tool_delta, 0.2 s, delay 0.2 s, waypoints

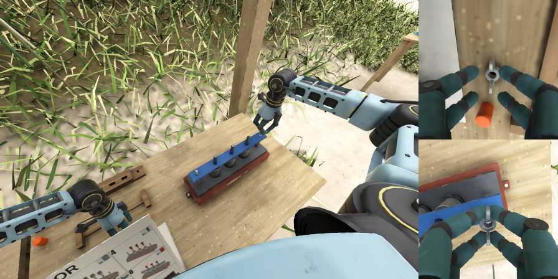R 234 479 458, 0 100 0, 94 0 33, 0, tips 18 -7 130, 19 7 131, -19 7 131, -19 -7 131. L -308 633 110, 12 98 -17, -54 21 81, 22, tips 19 20 131, 19 -18 131, -19 -20 131, -19 20 131. Base. Camera 675, 0 77 64, 100 0 0

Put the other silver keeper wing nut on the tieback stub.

R501500509499500501500t500519490i500470481m500472481r500529481 L500504521499500499486t500493500i500508500m500506500r500494500 B500500500
